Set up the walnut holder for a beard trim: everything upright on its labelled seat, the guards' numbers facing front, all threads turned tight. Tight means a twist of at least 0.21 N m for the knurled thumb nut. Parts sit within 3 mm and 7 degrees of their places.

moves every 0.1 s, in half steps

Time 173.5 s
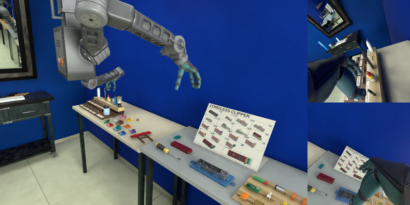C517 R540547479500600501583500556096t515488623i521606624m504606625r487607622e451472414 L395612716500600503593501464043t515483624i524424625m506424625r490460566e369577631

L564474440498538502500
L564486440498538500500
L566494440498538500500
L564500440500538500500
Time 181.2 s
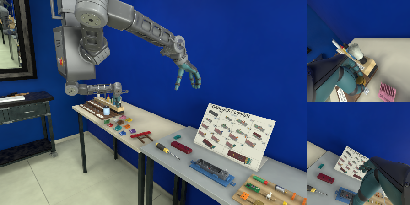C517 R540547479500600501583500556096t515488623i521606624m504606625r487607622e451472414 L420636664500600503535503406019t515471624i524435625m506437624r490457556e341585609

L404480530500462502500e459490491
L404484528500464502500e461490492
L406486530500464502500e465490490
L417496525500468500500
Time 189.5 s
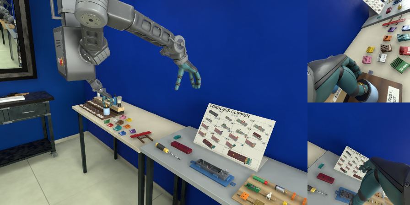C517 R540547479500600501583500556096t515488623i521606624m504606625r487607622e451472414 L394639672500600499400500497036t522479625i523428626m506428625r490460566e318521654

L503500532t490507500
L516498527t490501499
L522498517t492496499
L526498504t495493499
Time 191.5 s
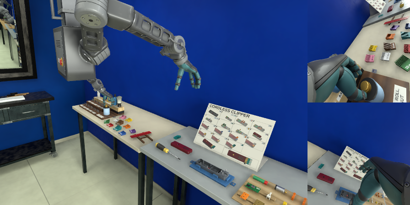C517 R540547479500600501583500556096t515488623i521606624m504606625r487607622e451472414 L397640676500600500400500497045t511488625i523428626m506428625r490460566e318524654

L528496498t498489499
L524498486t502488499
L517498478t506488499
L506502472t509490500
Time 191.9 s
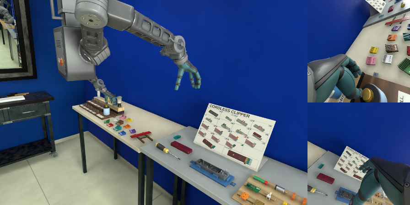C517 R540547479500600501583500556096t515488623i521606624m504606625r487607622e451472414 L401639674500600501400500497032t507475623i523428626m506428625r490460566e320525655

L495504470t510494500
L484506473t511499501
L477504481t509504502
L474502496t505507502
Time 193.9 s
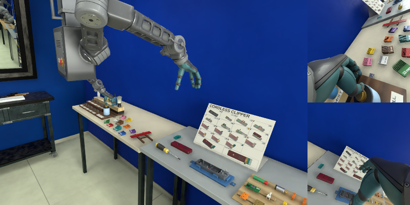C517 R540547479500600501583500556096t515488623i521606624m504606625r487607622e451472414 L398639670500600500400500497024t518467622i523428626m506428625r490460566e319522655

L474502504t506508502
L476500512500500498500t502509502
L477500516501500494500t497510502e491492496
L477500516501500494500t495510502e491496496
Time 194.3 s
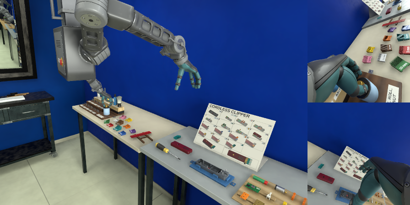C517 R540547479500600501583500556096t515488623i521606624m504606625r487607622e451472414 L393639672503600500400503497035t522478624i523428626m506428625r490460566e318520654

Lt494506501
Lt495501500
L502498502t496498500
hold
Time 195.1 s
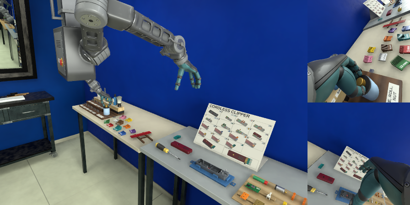C517 R540547479500600501583500556096t515488623i521606624m504606625r487607622e451473414 L391639673506600500400506497028t516474624i523432625m506431625r490460565e315521652

Lt500493499i500503500m500503500r500500498
Lt501488498i500506499m500506499r500500497
Lt499502500i500499500m500500501r500500501
Lt499504501i500503501m500503501
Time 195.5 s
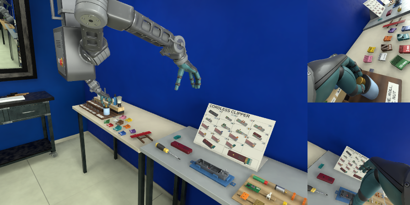C517 R540547479500600501583500556096t515488623i521606624m504606625r487607622e451473414 L391639673506600500400506497024t516473624i523434625m506433625r490460564e315521652

L502502500t500497500i500501500m500501500
L498504500t501481495i499509498m499508497r500500499
Lt503469488i498513495m499512494r500500497
Lt503468486i498514494m499514493
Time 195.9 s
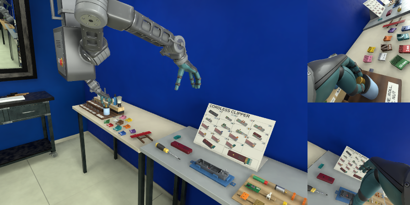C517 R540547479500600501583500556096t515488623i521606624m504606625r487607622e451473414 L391640673506600500400506497018t516469623i523437625m506436624r490460563e315522652

Lt503468486i498516494m500516493r500500497
Lt503469487r500500497
Lt502469487m500515494
Lr500499497
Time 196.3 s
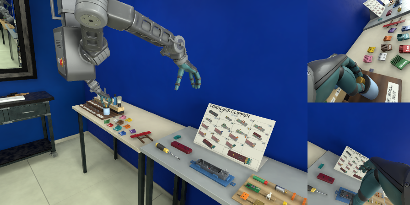C517 R540547479500600501583500556096t515488623i521606624m504606625r487607622e451473414 L391640673506600500400506497018t516470624i524437624m507436624r490460560e315522652

hold
hold
L506500499499500506500t501483495i499508498m499508497
L504498501499500513500t500499500i500501500m500501500r500501501
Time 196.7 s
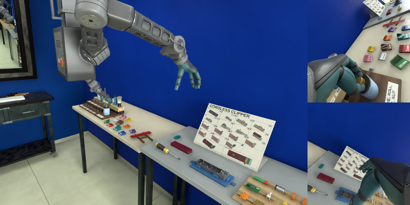C517 R540547479500600501583500556096t515488623i521606624m504606625r487607622e451473414 L391640673503600500400503497019t516471624i524438625m506436624r490459558e316521653

L503494503500500510500t500502500i500498500m500498500
L500492502t500503499i500495500m501495500
L500494500500492500500m500496500
L502498500500484500500t500503500i500498500m500499500r500500501
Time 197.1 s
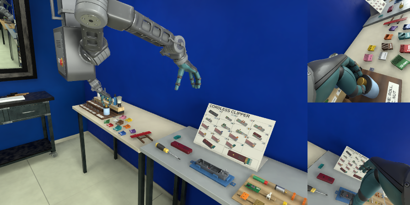C517 R540547479500600501583500556096t515488623i521606624m504606625r487607622e451473414 L391639673500600500400500493027t517474624i524433625m507432624r490460559e319517656

L499500496500480500500t499502500i500499500m500499500r500500503
Re500500500 L500500498500480500500t499501501i500499501m500499501r500500505
L500500500500480500500i500498501r500500505
L498502498500478502500
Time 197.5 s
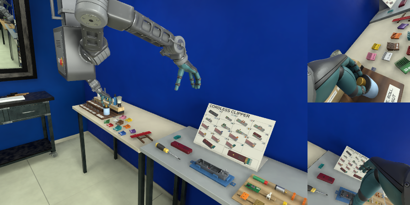C517 R540547479500600501583500556096t515488623i521606624m504606625r487607622e451472414 L391639673500600500402500479029t516476624i524431626m507431625r490460565e317518654

L500498500500478500500e478512483
L502500500500480500500r500500501
L500500498500480500500
L500500500500478500500
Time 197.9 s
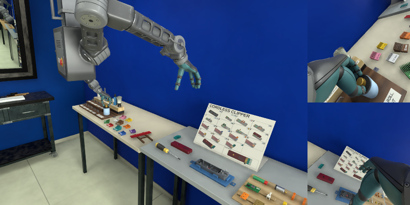C517 R540547479500600501583500556096t515488623i521606624m504606625r487607622e451473414 L391638673500600500407500464029t516476625i524431626m507431625r490460566e313521651

L498500500500454500500
L500500500502422500500
L501502494502400500500e445628383
L503502493500394500500
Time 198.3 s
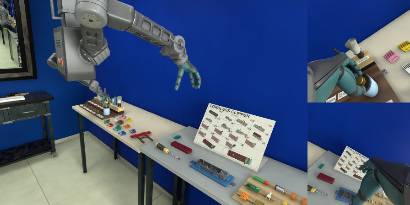C517 R540547479500600501583500556096t515488623i521606624m504606625r487607622e451473414 L391639673500600500440500420029t516476625i524431626m507431625r490460566e302538635

L504498501502392500500
L504498499502392502500e542634406
L504500499502392502500
L504498501502394502500
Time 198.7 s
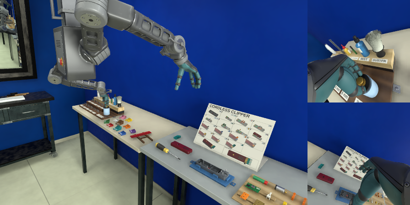C517 R540547479500600501583500556096t515488623i521606624m504606625r487607622e451472414 L391638673501600500513500401029t516476625i524431626m507431625r490460566e309564615

L502502498505422503500
L502506498512464506500
L498506500512492506500
Lm499501500e505506493
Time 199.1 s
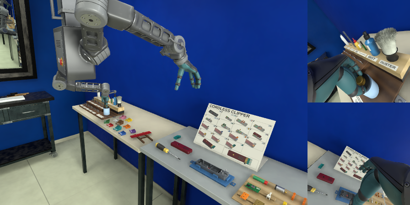C517 R540547479500600501583500556096t515488623i521606624m504606625r487607622e451472414 L391639673498600505537505407030t516476625i524431626m507431625r490460566e319575609

hold
hold
L499502504t499497500i500504500m500503500
L497504507t499494500i500506500m500505500
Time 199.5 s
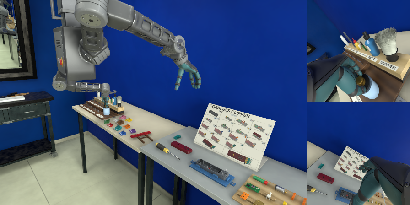C517 R540547479500600501583500556096t515488623i521606624m504606625r487607622e451472414 L391639673498600505537506407027t515474625i524433626m506433626r490460566e319576608

Li500506500m500505500
Lt500494500i500506500m500506500
Lt501492499i500502499m500500499
L498504500500502502500t501492498i499504499m500504498
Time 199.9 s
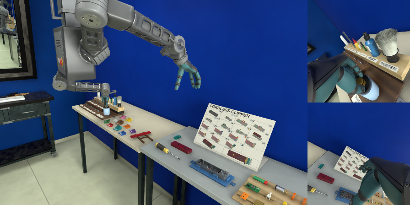C517 R540547479500600501583500556096t515488623i521606624m504606625r487607622e451472414 L391639674499600505537505407021t515472625i524437626m506435626r490460566e319575608

L498504500500516502500t502479493i498510496m500510495r500500498
L498504500500530500500t504468487i497517494m500517493r500500497
L496504501500538500500t504465484i497518493m500518492r500500497
L498502500500538500500r500500497
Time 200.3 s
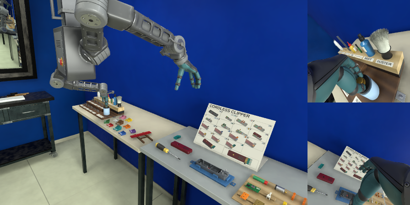C517 R540547479500600501583500556096t515488623i521606624m504606625r487607622e451472414 L391639674499600505517506402017t518470624i524439625m507437625r490460563e314571610

L498502500502538500500t501466485r500500497
L498502500502540500500t499466485m498516493r500500497e463456527
L498502500500540500500r500499497
L498502502500540500500
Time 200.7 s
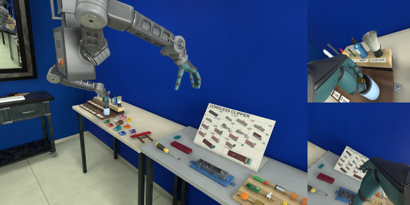C517 R540547479500600501583500556096t515488623i521606624m504606625r487607622e451473414 L391639674501600506490506401016t521470624i523439625m505439624r490459559e307563615

L498502500500540500500t495466485r500499498
L498502500500538500500
L498502500500530500500t493467485m500513494r500499498
L498502500500520500500
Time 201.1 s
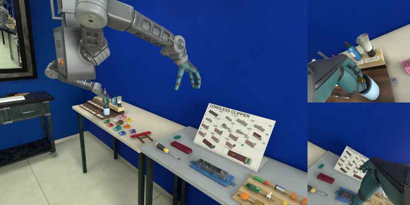C517 R540547479500600501583500556096t515488623i521606624m504606625r487607622e451473414 L391639674502600506467507406016t521469624i523438625m505439624r490458557e303555620

L498502500500514500500
L498502500500514500500t491467485r500499499
L496502501500514500500
L496502501500514500500
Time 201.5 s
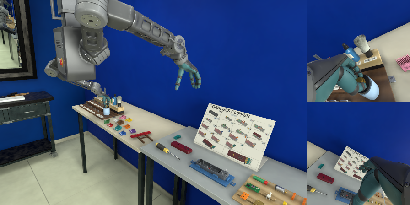C517 R540547479500600501583500556096t515488623i521606624m504606625r487607622e451473414 L391639674503600506459507409016t521469624i523438625m505439624r490457555e302552622

L497502503500514500500t490467485e497476521
L497502503500514500500
L497502503500514500500
L498500500500498500500t488467485
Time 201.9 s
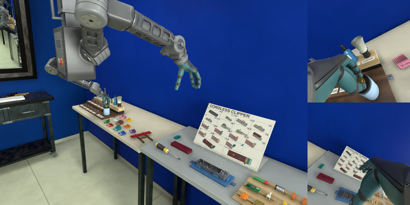C517 R540547479500600501583500556096t515488623i521606624m504606625r487607622e451473414 L391639674504600505452507413016t521469624i523438625m505439624r490457555e301548626

hold
L498500502
Lt490468485i498517494m501516493
hold
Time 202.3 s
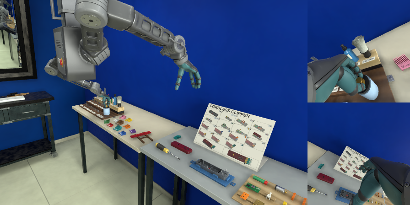C517 R540547479500600501583500556096t515488623i521606624m504606625r487607622e451473414 L391639673504600505455507411016t517469624i524439625m505437625r490457555e301549624

hold
L497500503500510500500i497515494
L497500503500518500500
L495500505500520502500
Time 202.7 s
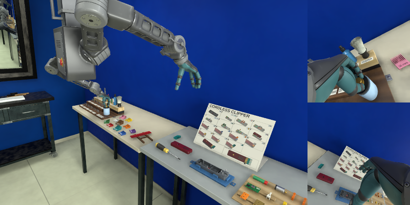C517 R540547479500600501583500556096t515488623i521606624m504606625r487607622e451473414 L392639673505600505449506414015t516469624i525442624m506436626r490457555e301547626

L493500506500520502500t491468485i497510496m500518491
L493500506500520502500
L494500508500522502500
L494500508502522502500
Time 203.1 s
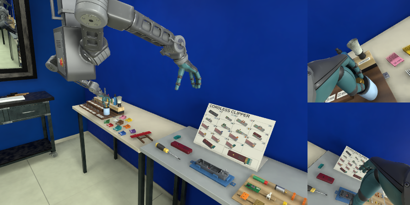C517 R540547479500600501583500556096t515488623i521606624m504606625r487607622e451473414 L392639673505600504437506422015t516469624i524442624m507435626r490457555e301542630

L492498508502520500500
L498500502500496500500
hold
hold
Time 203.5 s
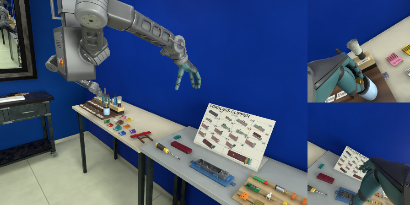C517 R540547479500600501583500556096t515488623i521606624m504606625r487607622e451473414 L392639673505600504438506422015t515469624i524443624m507435626r490457555e301543630

hold
hold
L498500500500500500500
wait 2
Lt493469486i498508497m498521491
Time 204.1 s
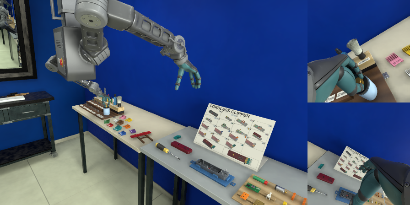C517 R540547479500600501583500556096t515488623i521606624m504606625r487607622e451473414 L392640672505600504439506421015t514468624i524443624m507434626r490457555e301543629

L498500500500500500500
hold
L498500502m500522489
hold
Lt498474489i499506498
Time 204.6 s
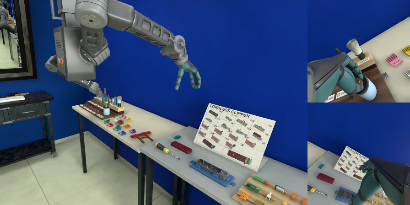C517 R540547479500600501583500556096t515488623i521606624m504606625r487607622e451473414 L392640672505600504439506421013t512467623i523445623m503434626r490457555e301543629

L495498505500502502500t497488496i500502499m502510496
L495498507500504502500t500501500i500498500m501499500
L495498507t500502500i500496500m501497500
Lt499504499i500495500m500495500
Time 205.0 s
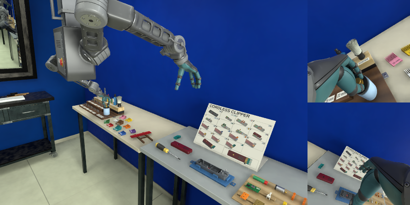C517 R540547479500600501583500556096t515488623i521606624m504606625r487607622e451473414 L392639672505600504438506422017t514470624i524443624m503433626r490457555e301542630

Lt499510500i501486501m501490500r500501503
Lt500510500i501484502m502495500r500501505
Li499487501m502499499r500501505
Lt501502501i499496501r500501506
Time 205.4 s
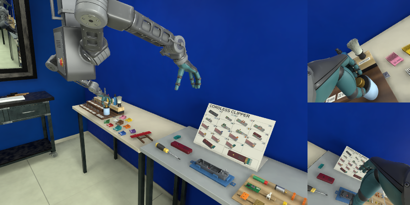C517 R540547479500600501583500556096t515488623i521606624m504606625r487607622e451473414 L391639673505600504438506422039t514480624i524426625m505426625r490458560e301542630

Lt501499501i499501500m501501500r500501505
Li500502500r500501504
L500494500r500501502
L500488500
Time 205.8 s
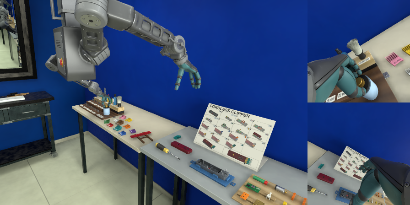C517 R540547479500600501583500556096t515488623i521606624m504606625r487607622e451473414 L392639673505600504438506422038t515480625i524427625m506427625r490460565e301542630

L504474499
L507460496500496502500
L519450494499488504500
L532448487499478506500
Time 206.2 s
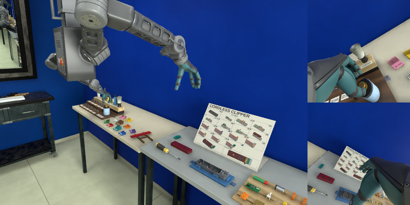C517 R540547479500600501583500556096t515488623i521606624m504606625r487607622e451473414 L393632672503600504441505420037t515479625i524427625m506427625r490460566e300538632

L545448483500470508500e525520521
L551450480498466511500e539534526
L553448482499466513500e549546526
L551452480499466513500e555558518
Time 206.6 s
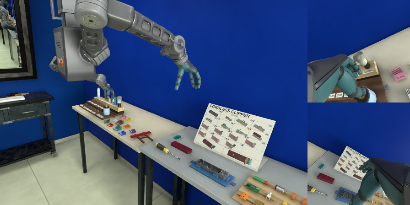C517 R540547479500600501583500556096t515488623i521606624m504606625r487607622e451473414 L403621668496600503460501408037t515479625i524427625m506427625r490460566e307545636

L539462483498472511500
L526474488497482507500
L513486493499490504500
hold
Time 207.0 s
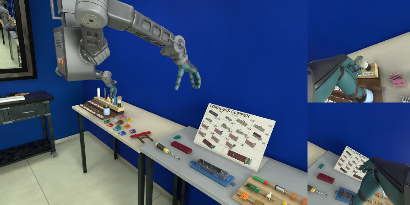C517 R540547479500600501583500556096t515488623i521606624m504606625r487607622e451472414 L408615666491600501474498403037t515479625i524427625m506427625r490460566e315554637

L502500500500500500500
hold
hold
Lt500502500i500498501m500502499
Lt500510501i498488502m499514491
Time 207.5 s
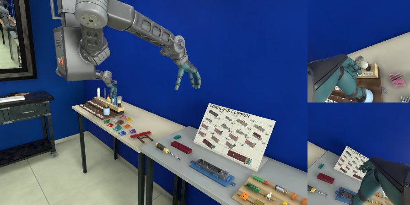C517 R540547479500600501583500556096t515488623i521606624m504606625r487607622e451473414 L409615665491600501475498403038t515480625i524426626m506427625r490460566e316554637

Lt500521501i496477501m499527473
Lt500527499i493475498m500525463
Lt501522497i494481496m501512466
Lm501501480
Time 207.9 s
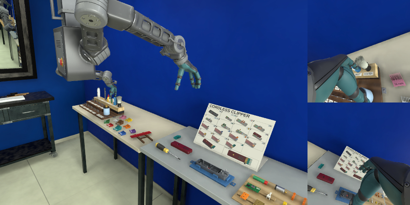C517 R540547479500600501583500556096t515488623i521606624m504606625r487607622e451473414 L409615665491600501475498403065t515507624i517398625m506456586r490460566e316554637

Li498496499m500500489
hold
Lt500498501i500501501m500501497
L504504499500496500500t500484501i500512501
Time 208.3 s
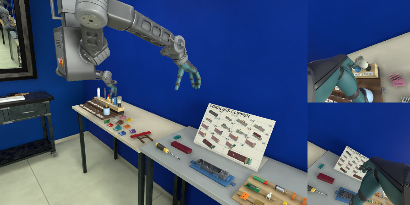C517 R540547479500600501583500556096t515488623i521606624m504606625r487607622e451473414 L409615665491600501474498403071t515512623i515395624m506456575r490460566e315554637

L511508495500492502500t500487501i500511501
L523518491499484506500t500489500i500514500
L536530486498476509500i500512500
L545538482498470509500t500496498i500507500
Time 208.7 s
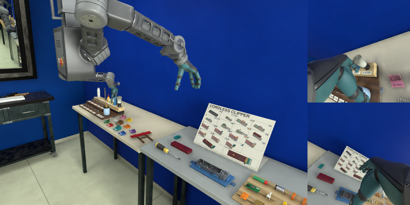C517 R540547479500600501583500556096t515488623i521606624m504606625r487607622e451472414 L413618664487599499485497401047t515496625i515413625m506456574r490460566e323563635

L549542481500468510500t499500500i500503501
L549542481500468510500t500489500i500513499m500500498r500500499
L551542480498466511500t500495500i500502500m500501500r500500501
L549542481498466511500t501486499i501511499m500500499r500500499
